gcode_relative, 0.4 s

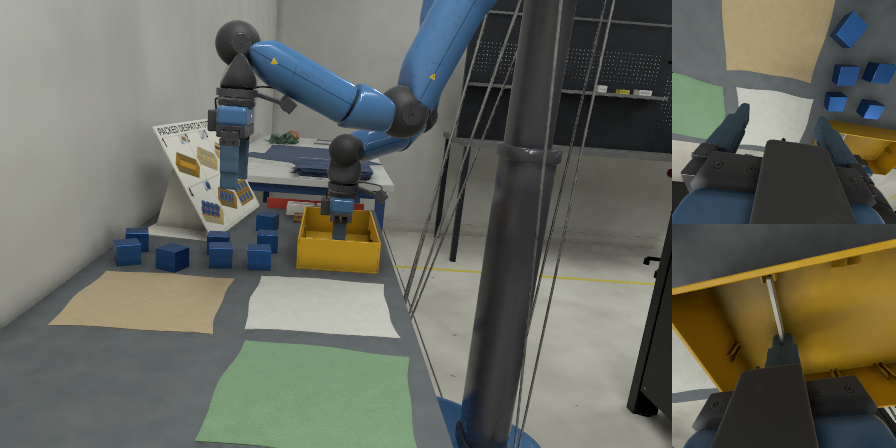R 313 94 829, 1 0 -100, 0 -100 0, 3. L 511 342 1021, 0 0 -100, 0 -100 0, 94. Base. Camera 347 1302 1193, -2 -97 -25, -100 0 7

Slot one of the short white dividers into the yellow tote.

T1 G91 G1 X0.0 Y0.0 Z0.0 A0.0 B0.0 C0.0 S26.5
